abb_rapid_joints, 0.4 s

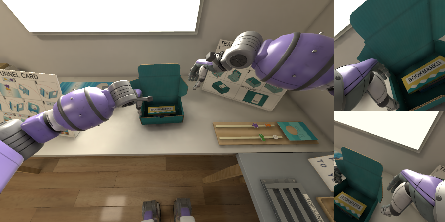R joints 104 58 -84 111 64 -54 61, 540 -150 1004, -2 30 -95, 100 8 0, 45, tips 15 17 125, 21 77 125, 4 77 125, -12 78 122. L joints 76 39 -71 111 27 -81 71, 515 107 883, 0 -1 -100, -100 -7 0, 68, tips 14 -4 124, 20 -87 125, 4 -86 125, -12 -90 122. Torso joints 453. Base. Camera 148 -6 1330, 59 -4 -80, -7 -100 0
T_ROB_R: MoveAbsJ [103.5,58.0,-83.9,110.8,63.8,-54.0,60.6], vmax, fine, tool0;
T_ROB_R: g_MoveTo 45.0;
T_ROB_R: Set_thumb [15.1,16.7,124.6];
T_ROB_R: Set_index [21.2,76.6,125.3];
T_ROB_R: Set_middle [4.0,76.8,125.3];
T_ROB_R: Set_ring [-12.2,77.8,121.8];
T_ROB_L: MoveAbsJ [76.0,39.3,-70.5,111.0,27.0,-81.1,71.2], vmax, fine, tool0;
T_ROB_L: g_MoveTo 67.8;
T_ROB_L: Set_thumb [13.7,-3.8,124.4];
T_ROB_L: Set_index [20.2,-87.4,125.2];
T_ROB_L: Set_middle [3.6,-85.8,125.4];
T_ROB_L: Set_ring [-12.4,-89.7,121.6];
Set_torso [452.9];
Set_base [0.0,0.0,0.0];

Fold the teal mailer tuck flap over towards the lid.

T_ROB_R: MoveAbsJ [117.1,39.6,-85.3,99.5,63.5,-75.0,63.0], vmax, fine, tool0;
T_ROB_R: g_MoveTo 45.1;
T_ROB_R: Set_thumb [14.4,17.0,124.6];
T_ROB_R: Set_index [20.9,76.5,125.3];
T_ROB_R: Set_middle [4.0,76.6,125.3];
T_ROB_R: Set_ring [-12.2,77.7,121.8];
T_ROB_L: MoveAbsJ [75.3,39.1,-71.2,109.7,26.8,-80.3,71.0], vmax, fine, tool0;
T_ROB_L: g_MoveTo 54.0;
T_ROB_L: Set_thumb [14.8,-7.5,125.2];
T_ROB_L: Set_index [21.2,-87.4,126.0];
T_ROB_L: Set_middle [3.6,-88.9,125.4];
T_ROB_L: Set_ring [-12.3,-89.0,121.5];
Set_torso [451.5];
Set_base [0.0,-0.2,0.0];
